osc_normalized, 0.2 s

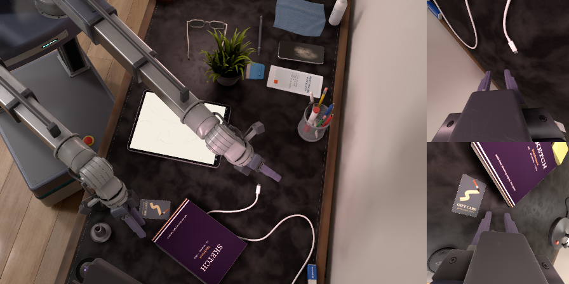R 779 26 40, 47 13 -87, 84 -37 40, 30. L 854 405 67, 43 49 -76, -82 -15 -56, 30. Camera 1117 -27 1274, -33 26 -91, 55 83 4

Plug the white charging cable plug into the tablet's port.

[0.000, 0.000, 0.000, 0.000, 0.000, 0.000, 0.26, 0.005, -0.084, -0.019, -0.195, -0.118, 0.007, 0.24]
